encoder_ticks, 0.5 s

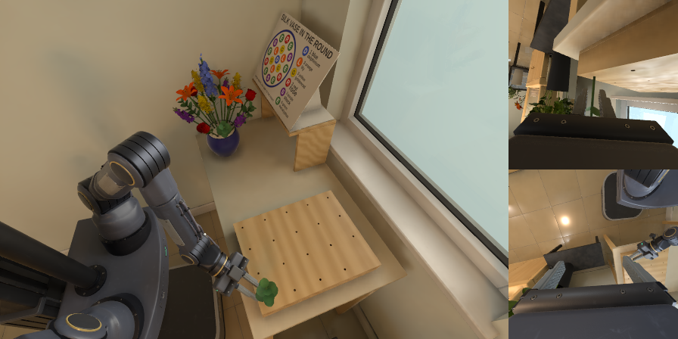R joints 34 -13 20 82 -15 104 -20, 282 -378 408, 0 0 -100, 0 100 0, 110. L joints -43 60 -9 118 3 -46 -10, 456 -135 45, 66 -56 -50, 65 76 0, 21. Torso joints 518. Base. Camera 458 -298 806, 8 63 -77, 98 -20 -6
2441,1900,2270,2981,1872,3236,1822,110,1554,2735,1942,3396,2087,1522,1939,21,518,0,0,2048

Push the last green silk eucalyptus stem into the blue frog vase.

2440,1899,2270,2981,1872,3236,1821,110,1564,2781,1944,3309,2085,1562,1939,0,518,0,0,2048
